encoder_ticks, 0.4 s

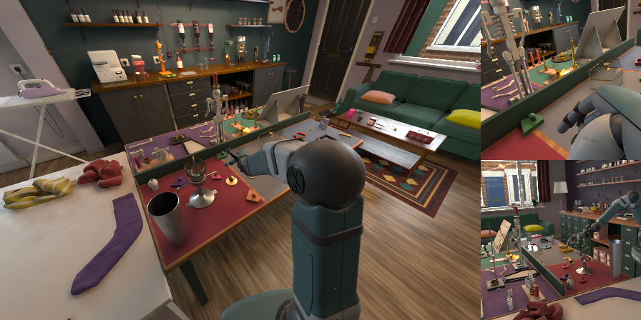R joints -8 15 118 -13 63, 656 125 952, 47 61 -64, 80 -61 0, 33, tips 15 14 124, 15 80 126, 6 43 74. Torso joints 491. Camera 25 161 1455, 78 -11 -62, -14 -99 0
1953,2221,3396,1900,2770,33,15,14,124,15,80,126,6,43,74,491

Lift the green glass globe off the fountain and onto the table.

1896,2092,3391,2033,2768,51,15,2,124,15,91,126,6,43,74,491
